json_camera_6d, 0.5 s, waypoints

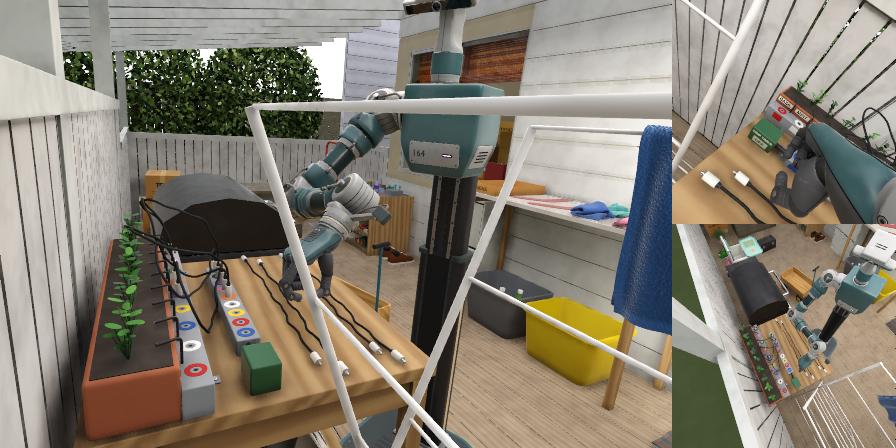R -55 141 736, -9 99 8, -81 -3 -59, 10, tips 17 30 107, 18 65 108, 6 44 74, -10 40 66, -21 39 60. Base. Camera 421, 6 -97 -25
{"arm": {"position": [-0.055, 0.141, 0.736], "rotation": [0.585, 0.113, -0.803, -0.806, -0.027, -0.591], "gripper": 0.010, "thumb": [0.017, 0.030, 0.107], "index": [0.018, 0.065, 0.108], "middle": [0.006, 0.044, 0.074], "ring": [-0.010, 0.040, 0.066], "little": [-0.021, 0.039, 0.060]}, "base": [0.000, 0.000, 0.000]}

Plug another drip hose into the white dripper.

{"arm": {"position": [0.011, 0.222, 0.723], "rotation": [0.416, -0.128, -0.900, -0.904, 0.050, -0.425], "gripper": 0.010, "thumb": [0.018, 0.029, 0.106], "index": [0.018, 0.065, 0.108], "middle": [0.006, 0.043, 0.075], "ring": [-0.010, 0.040, 0.067], "little": [-0.021, 0.039, 0.060]}, "base": [0.000, 0.000, 0.000]}
